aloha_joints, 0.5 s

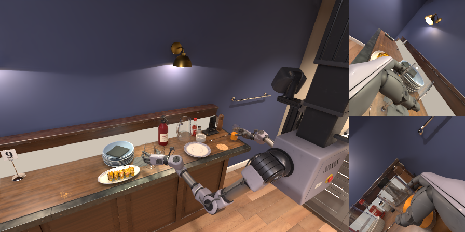R joints 23 27 77 87 -33 26, 687 -341 83, 50 86 -12, 86 -51 0, 65, tips 15 7 125, 24 87 126, 5 87 125, -14 88 122, -37 88 109. L joints 19 18 75 -52 -35 153, 672 488 127, 99 0 -17, 0 -100 -1, 82, tips 15 -1 126, 25 -97 127, 5 -100 126, -15 -97 121, -38 -96 106. Torso joints 515. Base. Camera -274 846 864, 79 -45 -41, -47 -88 5
[0.333, 0.315, 1.317, -0.904, -0.611, 2.679, 0.86, 0.015, -0.001, 0.126, 0.025, -0.097, 0.127, 0.005, -0.100, 0.126, -0.015, -0.097, 0.121, -0.038, -0.096, 0.106, 0.394, 0.473, 1.340, 1.513, -0.571, 0.450, 0.68, 0.015, 0.007, 0.125, 0.024, 0.087, 0.126, 0.005, 0.087, 0.125, -0.014, 0.088, 0.122, -0.037, 0.088, 0.109, 0.515, 0.000, 0.000, 0.000]

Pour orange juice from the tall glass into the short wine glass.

[0.332, 0.316, 1.318, -0.903, -0.611, 2.678, 0.68, 0.016, -0.011, 0.127, 0.025, -0.094, 0.127, 0.005, -0.097, 0.126, -0.015, -0.097, 0.121, -0.038, -0.095, 0.107, 0.393, 0.473, 1.341, 1.513, -0.570, 0.451, 0.43, 0.015, 0.017, 0.124, 0.023, 0.078, 0.126, 0.005, 0.082, 0.125, -0.014, 0.080, 0.122, -0.034, 0.079, 0.110, 0.515, 0.000, 0.000, 0.000]
